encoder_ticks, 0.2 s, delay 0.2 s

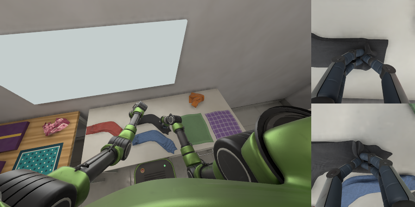R joints -3 -11 94 31 -55 127, 434 -157 823, 0 0 -100, -71 -70 0, 0, tips 0 -12 144, 12 1 146, -12 1 146. L joints -24 22 54 -36 -93 -64, 539 85 823, 0 0 -100, 3 100 0, 0, tips 0 6 145, 12 -6 147, -12 -6 146. Torso joints 757. Base. Head -11 57. Camera 102 -14 1750, 53 -10 -84, -19 -98 0
2015,1924,3120,2403,1419,3489,0,0,-12,144,12,1,146,-12,1,146,1771,2298,2665,1634,990,1323,0,0,6,145,12,-6,147,-12,-6,146,757,0,0,2048,1925,2697

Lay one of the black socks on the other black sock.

2015,1924,3119,2403,1419,3488,40,0,-32,146,12,27,146,-12,28,146,1771,2298,2664,1634,991,1323,41,0,32,146,12,-30,147,-12,-31,146,757,0,0,2048,1925,2697
